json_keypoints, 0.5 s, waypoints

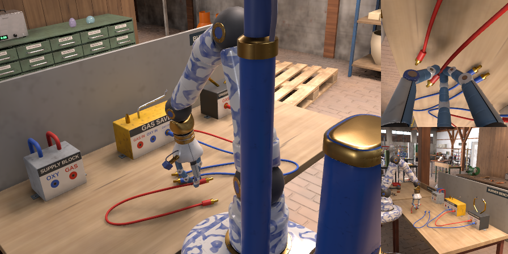R 370 -64 60, -2 -13 -99, 94 -34 3, 4, tips 0 -19 147, 6 1 149, -4 1 148. Base. Camera -421 579 743, 69 -57 -44, -66 -75 -6
{"arm": {"points": [372.3, -48.7, 178.9, 359.3, -59.7, 59.6, 381.4, -67.8, 60.2], "thumb": [0.0, -18.9, 147.4], "index": [6.0, 0.7, 148.8], "middle": [-4.3, 1.0, 148.5]}, "base": [0.0, 0.0, 0.000]}

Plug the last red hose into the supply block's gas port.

{"arm": {"points": [443.6, -103.1, 185.7, 427.6, -116.7, 66.6, 456.8, -109.7, 65.7], "thumb": [0.0, -6.6, 142.1], "index": [-13.5, -7.9, 136.3], "middle": [14.0, -8.3, 136.1]}, "base": [-0.1, 0.0, 0.000]}
